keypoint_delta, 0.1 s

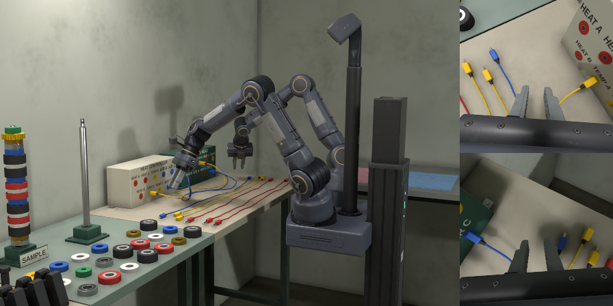R 39 460 2467, -7 87 49, 99 0 13, 24. L -208 439 1975, -44 86 -25, -49 0 87, 24. Base. Camera 526, 0 16 99, 100 0 0

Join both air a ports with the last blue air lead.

R504502504529500511529499490 L481511459510500471527500483 B500500500
